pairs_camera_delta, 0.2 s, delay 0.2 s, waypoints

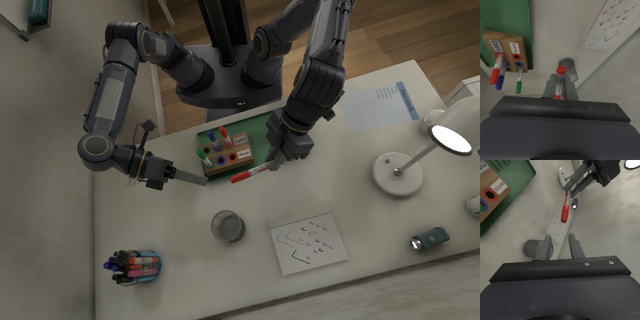R -94 47 596, 91 28 29, 31 -2 -95, 34. L 79 6 611, -27 64 72, 36 76 -54, 15. Base. Camera 774, -17 -35 -92

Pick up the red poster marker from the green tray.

R: position x=+8 y=+23 z=-9 rotation rx=+10.7 ry=+14.0 rz=+2.8 | L: position x=-13 y=+38 z=-36 rotation rx=+0.1 ry=+6.6 rz=+14.4 grip=-15 | base forward=+0 left=+0 turn_left=+0.0
